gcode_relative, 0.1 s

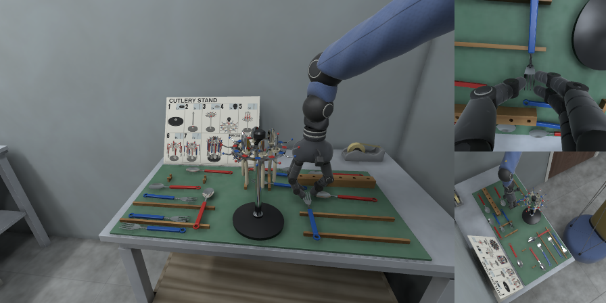R 708 -458 59, 0 -1 -100, 0 100 -1, 14, tips 0 -19 176, 15 17 178, -15 18 178. Base. Camera 76 -320 504, 88 16 -44, 15 -99 -5

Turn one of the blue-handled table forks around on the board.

G91 G1 X1.4 Y0.4 Z-2.0 A0.0 B0.0 C0.0 S13.8
